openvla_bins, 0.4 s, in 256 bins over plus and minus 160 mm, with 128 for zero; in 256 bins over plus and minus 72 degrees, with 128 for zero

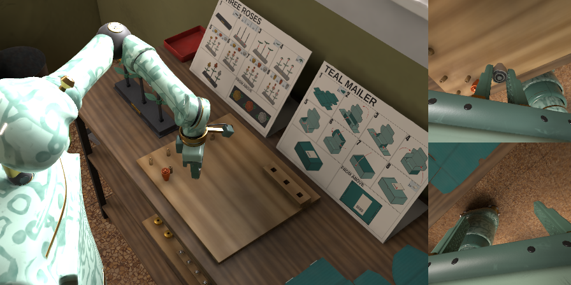R 176 439 823, 0 68 73, 17 72 -67, 110. L -48 71 1320, 2 68 73, -8 73 -68, 23. Base. Camera 1127, -1 -68 -73

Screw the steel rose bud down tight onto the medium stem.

128 128 128 128 128 128 255 115 86 126 128 109 108 0 128 128 128
